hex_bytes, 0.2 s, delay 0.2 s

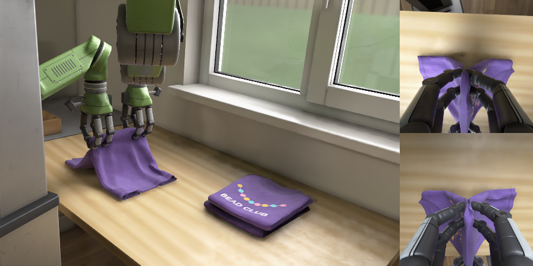R -170 400 1136, 0 100 0, 73 0 -68, 5, tips 18 -7 146, 18 14 146, -18 11 147, -18 -8 146. L -267 401 1030, 0 100 0, -73 0 68, 1, tips 18 5 146, 18 -13 146, -18 -10 146, -18 9 146. Base. Camera 513, 2 32 95, 100 -7 0

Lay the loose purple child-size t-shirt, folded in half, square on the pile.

7FB7FE713800800800FFF80080080080080080080080080080080080080880270F800800800FFF800800800800800800800800800800800800800800800
